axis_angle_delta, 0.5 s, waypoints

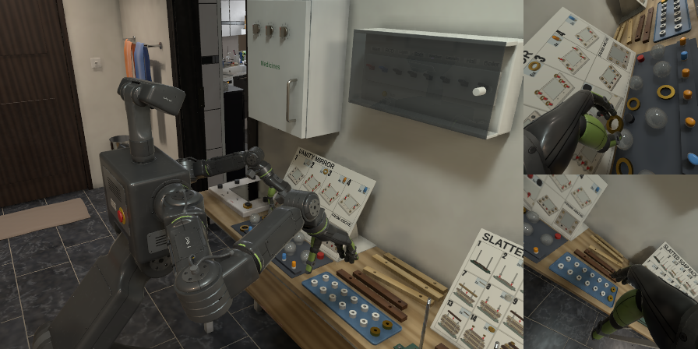R 322 -443 207, -1 1 -100, 100 -1 -1, 96, tips 15 -12 123, 21 106 124, 4 106 125, -13 107 122, -28 104 102. L 539 57 83, 1 0 -100, -63 77 0, 30, tips 15 -24 124, 24 -69 125, 7 -69 125, -10 -42 56, -22 -42 51. Base. Camera -329 -1118 831, 51 77 -38, 83 -56 0

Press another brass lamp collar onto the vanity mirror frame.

right position: 0.0 0.0 0.0; rotation: -0.58 -0.82 -0.01 0.1; thumb: 0.0 0.0 0.0
left position: 1.1 12.5 0.0; rotation: 0.49 0.87 -0.08 0.3; gripper: 1.5; thumb: 0.1 -0.7 -0.2; index: -0.1 0.5 -0.1; middle: -0.1 0.3 -0.1; ring: 0.0 -0.1 0.0; little: 0.1 0.1 0.0
base: 0.0 0.0 0.0
